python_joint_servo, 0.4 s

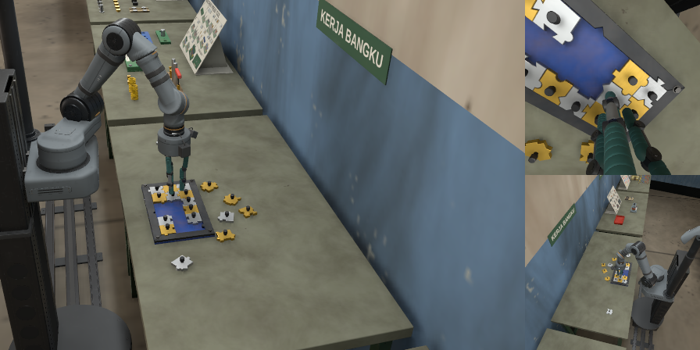R joints -67 96 25 123 -10 38 57, 389 -3 42, 0 0 -100, -99 10 0, 29. Torso joints 758. Base. Camera 218 -1612 1074, 24 82 -52, 97 -24 6
arm.servo_j([-1.167, 1.671, 0.432, 2.143, -0.168, 0.663, 0.996])
arm.gripper.move(0.029)
torso.move(0.758)
base.move(0.000, 0.000, 0.000)

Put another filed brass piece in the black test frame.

arm.servo_j([-1.086, 1.436, 0.499, 1.946, -0.210, 0.820, 0.749])
